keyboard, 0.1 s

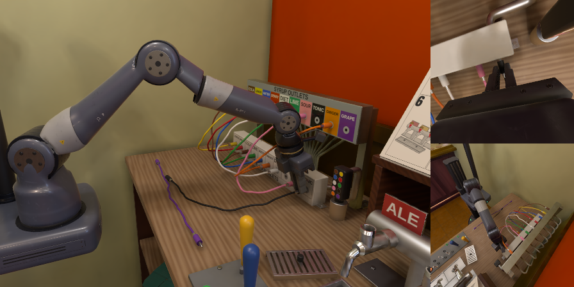R 244 401 792, 30 94 13, 40 0 -92, 13. Base. Camera 1335, 0 32 95, 100 0 0

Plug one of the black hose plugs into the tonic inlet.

> d4 w2 x13
